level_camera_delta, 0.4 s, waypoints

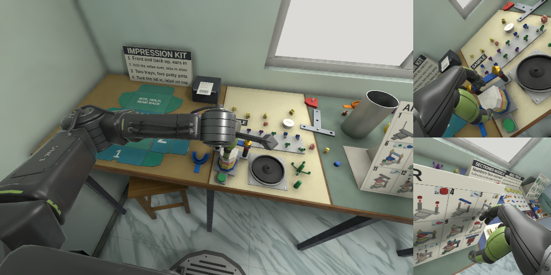R 782 361 215, -1 100 0, 78 0 63, 70, tips 15 4 124, 24 89 126, 6 90 125, -10 40 66, -22 39 59. L 68 451 331, 0 100 1, -31 1 -95, 52, tips 15 -13 124, 24 -80 125, 6 -80 126, -10 -40 65, -21 -39 58. Base. Camera 560, 0 77 64, 100 0 0

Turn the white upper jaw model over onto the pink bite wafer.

R500500500500500501501t500500500i500500500m500500500r500500500l500500500 L500485499500500500499t500500500i500500500m500500500r500501501l500500500 B500500500
